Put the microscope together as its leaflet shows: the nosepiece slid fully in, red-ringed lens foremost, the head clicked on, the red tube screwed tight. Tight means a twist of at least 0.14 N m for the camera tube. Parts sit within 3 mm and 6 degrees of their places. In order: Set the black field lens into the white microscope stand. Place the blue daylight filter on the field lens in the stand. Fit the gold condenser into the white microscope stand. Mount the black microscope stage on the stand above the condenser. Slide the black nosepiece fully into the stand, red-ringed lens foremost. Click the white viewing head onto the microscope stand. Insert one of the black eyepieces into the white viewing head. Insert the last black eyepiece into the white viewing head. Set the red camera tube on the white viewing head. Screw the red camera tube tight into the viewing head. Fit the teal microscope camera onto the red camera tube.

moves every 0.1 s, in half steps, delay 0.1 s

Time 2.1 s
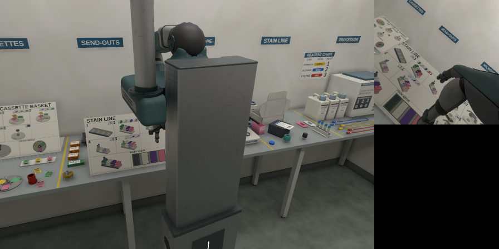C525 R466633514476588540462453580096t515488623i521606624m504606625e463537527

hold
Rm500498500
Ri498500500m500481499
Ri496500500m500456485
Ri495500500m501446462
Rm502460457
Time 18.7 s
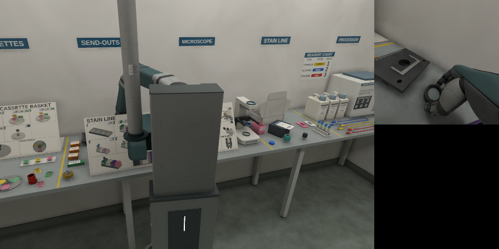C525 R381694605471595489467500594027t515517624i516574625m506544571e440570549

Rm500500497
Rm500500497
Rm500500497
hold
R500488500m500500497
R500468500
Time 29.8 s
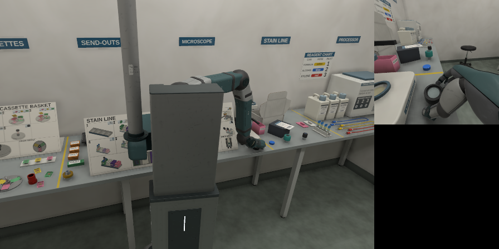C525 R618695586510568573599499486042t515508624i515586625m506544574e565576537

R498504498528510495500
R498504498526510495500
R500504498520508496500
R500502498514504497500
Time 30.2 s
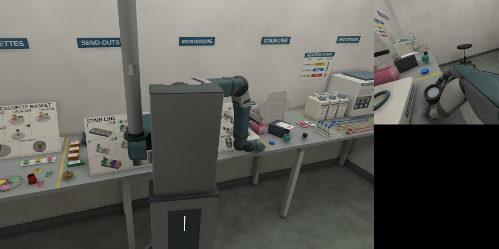C525 R617695586518553583598500479042t515508624i515586625m506544574e565584537

R500500498508502499500
hold
hold
hold
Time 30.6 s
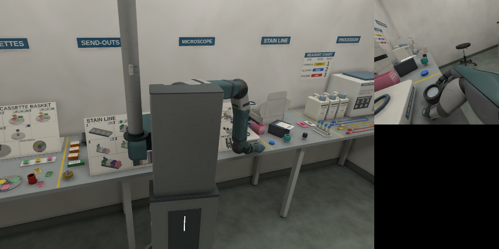C525 R617695586519550584598500478042t515508624i515586625m506544574e565585536

Rt500505500i499494500
hold
Ri500495500
Rt500503500i500495500
Rt500503500i500495500
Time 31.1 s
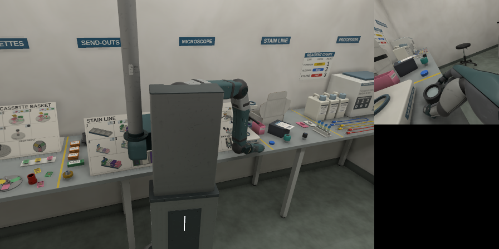C525 R617695586519550584598500478034t515513624i515579625m506544574e565585536

Rt500503500i500495500
Rt500504500i500495500
Rt500504500i500495500
Rt501502500i501497500
Rt501509499i501491499m500500498
Rt501517497i502484496m500500497
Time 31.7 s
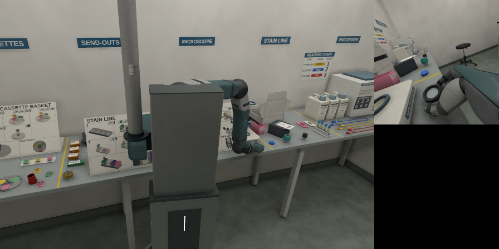C525 R617695586519551584598500478028t515516624i515574626m506544574e565585536

Rt501518497i502482496m500500497
Rt501520496i502481495m500500497
Rm500500497
Rm500500497
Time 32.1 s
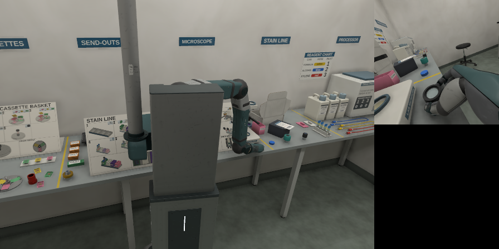C525 R617695586519551584598500478027t515517624i515573625m506544570e565585536

Rm500500497
R500500500
R500490500m500500497
R500474500
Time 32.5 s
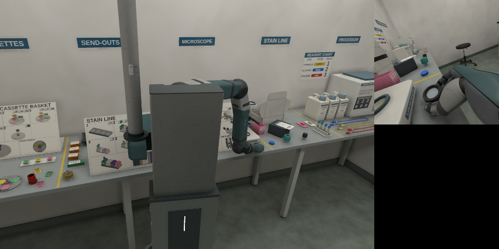C525 R617694586519551584598500478027t515517624i515573625m506544566e565584536

R499458506m500500497
R496452519500498500500
R491452536500494500500
R486456554500490500500m500501499
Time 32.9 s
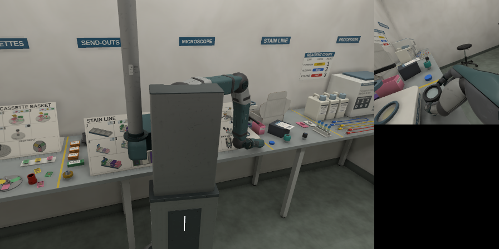C525 R617685590517550585598500481027t515517624i515573625m506544563e564575538

R483468560500490500500
R483484558500490500500
R482498554500490500500
R483502552502492500500
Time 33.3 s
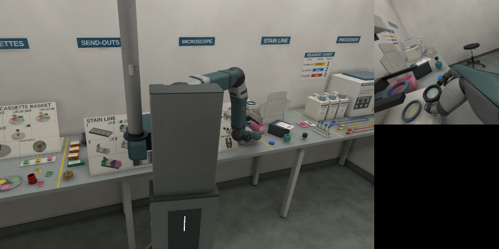C525 R613681602511551586599500488027t515517624i515573625m506545563e560573543

R485504548500492500500
R485502548500492500500
R486502543500492500500
R486502535500494500500
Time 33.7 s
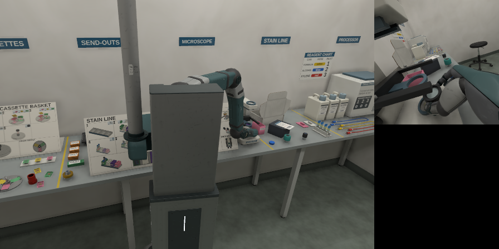C525 R609682613505550586600500494027t515517624i515573625m506545563e557575546

R490500524500496500500
hold
hold
hold
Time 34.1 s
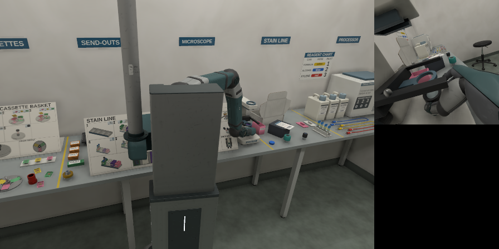C525 R608682616504550586600500495027t515517624i515573625m506545563e556576548

R500500500
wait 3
R500502500
R498504500500500502500
R498506500
R500508498
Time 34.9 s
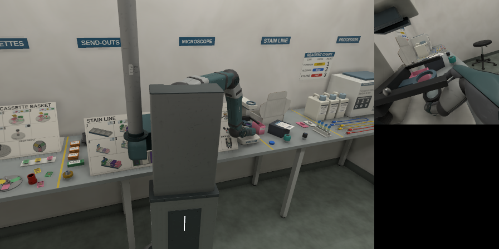C525 R608683616504550586600501495027t515517624i515573625m506545563e556576548

R500510498
R500510500
R500506500
R500502500
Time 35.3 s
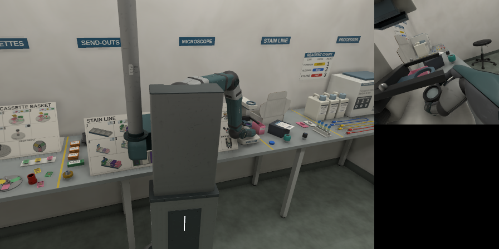C525 R608685616504550586600501495027t515517624i515573625m506545563e556578548

hold
R500502500
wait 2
Rt501510499i501491499
Rt499500500i500499500
Rt500498500i500502500
Rt500496500i500504500
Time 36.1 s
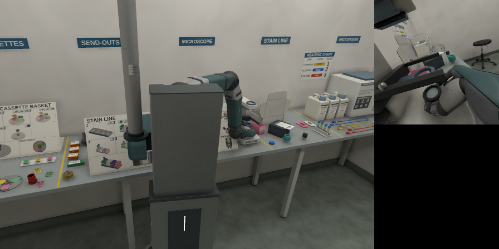C525 R608685615504550586600501495029t515516624i515574625m506545563e556578548

Rt500493500i500509500m500499503
Rt500493500i500509500m500499507
Rt500497500i500505500m500498507
Rt500501500i500501500m500500506
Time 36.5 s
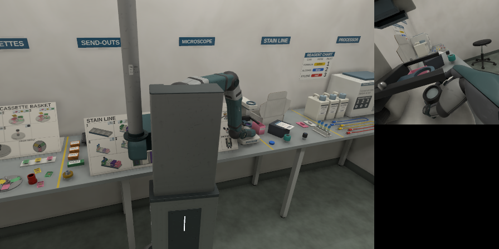C525 R608685615504550586600501495040t515509624i515584625m506544568e556579548

Rm500500505
Rt500501500
hold
hold
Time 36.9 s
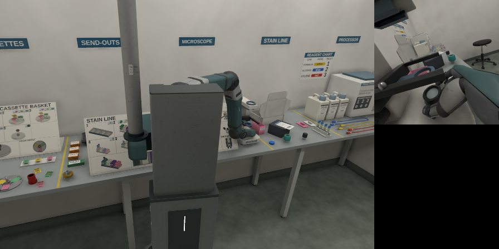C525 R608685616504550586600501495038t515510624i515584625m506543574e556579548

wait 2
R500500490500502502500
R499498472500504502500
R500494455500506500500
R504492446500508500500
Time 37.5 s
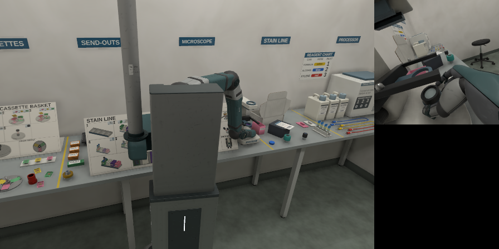C525 R608685612505550586600501493038t515510624i515584625m506543574e557576546

R511490441500508500500
R519486437500510500500
R522486443500510500500
R516490456500508500500
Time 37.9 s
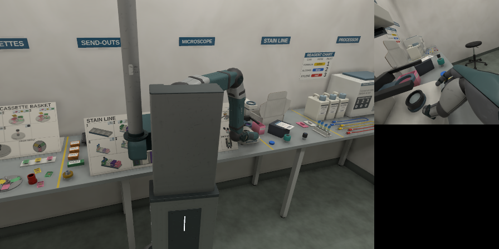C525 R611682599511550586599501486038t515510624i515584625m506543574e561572542

R511494473
R506498489500502500500
hold
R500500500
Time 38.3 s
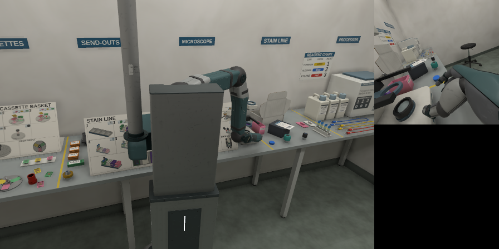C525 R613681594514550585599501483038t515510624i515584625m506543574e562571540

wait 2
R519494504502502500500t500502500i500498500
R541490511504504499500t500508500i500492500m500500499
R562486517504506497500t500502500i500497500m500500501
R577484520504506497500t500509499i501491499m500500499
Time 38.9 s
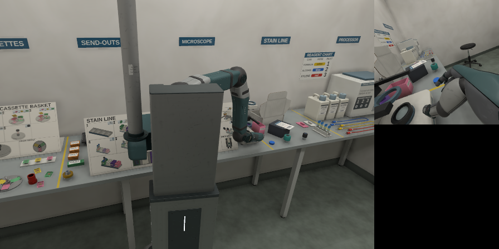C525 R619680596516549586598501481032t515514624i515579625m506543573e563572539

R590486522504508497500t500499500i500501500m500500501
R596492522506508499500
R587502520506508499500
R576512514504506497500
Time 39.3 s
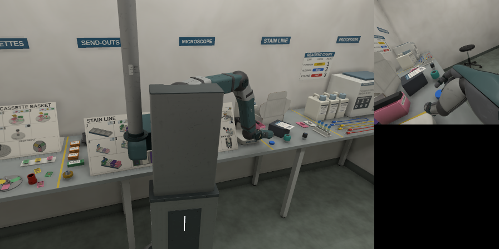C525 R638677601521545587597501476031t515515624i515579625m506543574e566580536

R554516508502504498500
R535514503
R518506499502502500500
R507502497
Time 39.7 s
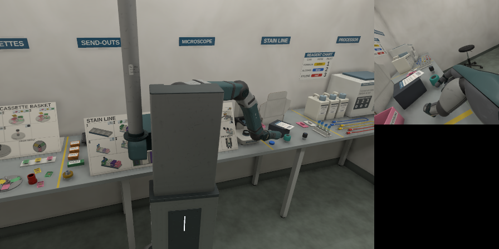C525 R648680603523544587597500474032t515514624i515579625m506543574e566588535

hold
hold
hold
R500516500
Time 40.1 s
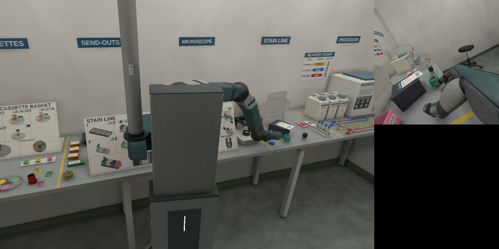C525 R649680603524543587596500474032t515514624i515579625m506543574e566588535

R500532500
R500542498498500500500
R500542498
R500542498
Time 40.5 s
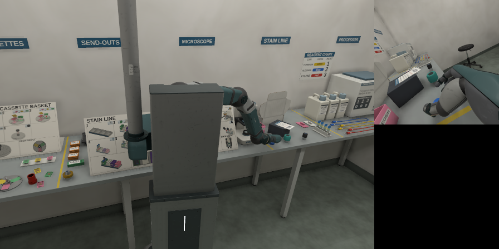C525 R649688603524544587597500474032t515514624i515579625m506543574e565597534

R500538498
R500532498
R500524498
R500514500
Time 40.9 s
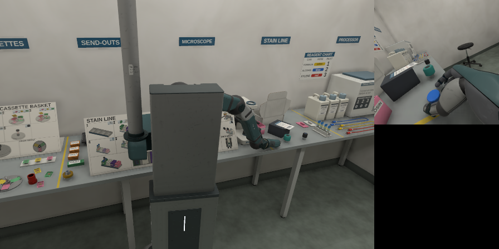C525 R649695603524544587597500474032t515514624i515579625m506543574e563606532

hold
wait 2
Rt500505500i500495500
hold
Rt500505500i500495500
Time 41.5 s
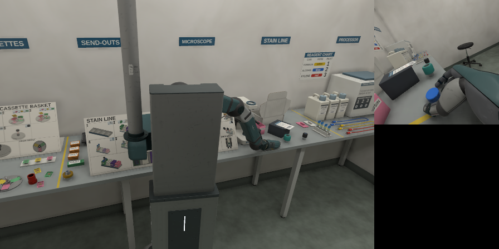C525 R649696603524544587597500474029t516516624i515577626m506543574e563607532

Rt499504500i500494500
Rt499504500i500494500
Rt500504500i500494500
Rt500505500i500494500
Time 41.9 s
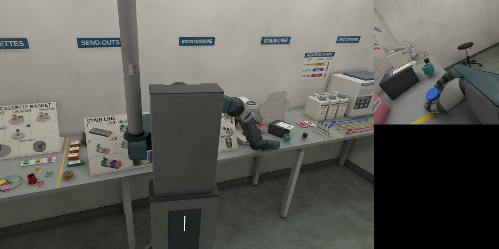C525 R649696603524544587597500474020t515521625i515569626m506543574e563607532

Rt500501500i500498500
Rt500506499i501494499m500500499
Rt500511498i501489497m500500497
Rt501513497i502487496
Rm500500497
Rt500511498i501490498m500500497
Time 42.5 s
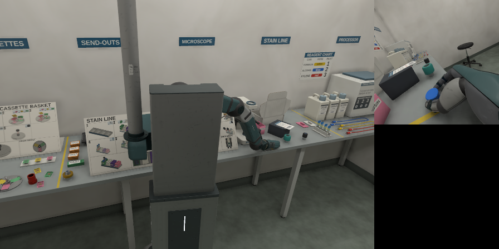C525 R649696603524544587597500474018t516522625i516567625m506543572e563607532

Rt500507499i500493499m500500497
Rm500500497
Rm500500497
Rm500500497
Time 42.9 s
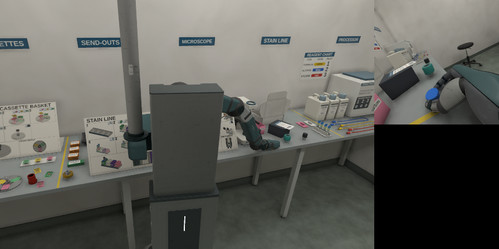C525 R649696603524544587597500474019t515522625i515568626m507543567e563607532

hold
hold
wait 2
R500480500
R500460500
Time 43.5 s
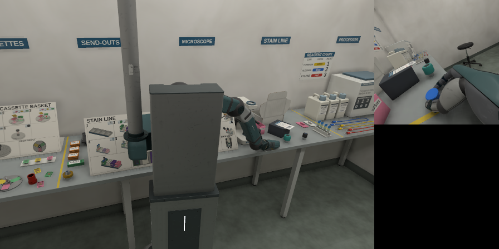C525 R649695603524544587597500474019t515522625i515568626m507543565e564605533

R502446500t500508498m500501500
R501444496t500508499
R505444485500502500500
R510450468500504500500t500507499
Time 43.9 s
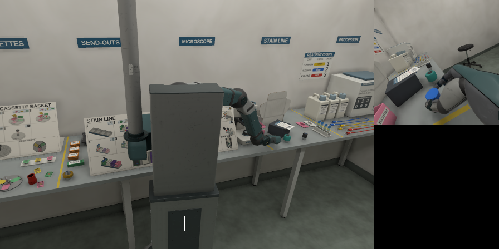C525 R649682601524544586596500473019t515522625i515568626m507544565e567590534

R517460440500510500500
R523468416500512500500
R526470403500514500500t500508498i501492498
R524470402500516500500t501510498i502491498m500500499
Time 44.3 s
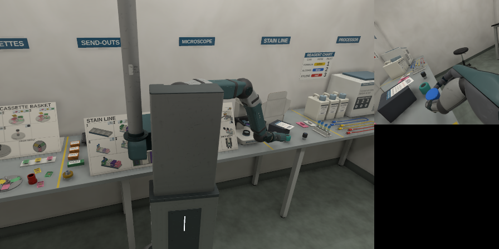C525 R653676587531544584594500466019t515522625i515568626m507544565e571579528

R522470400502516500500t501511498i502489498m500501498
R522472402502516498500t501512498i502488497
R519476409500514498500t501513497i501487496
R515480420500512500500t501512498i501488497m500500499
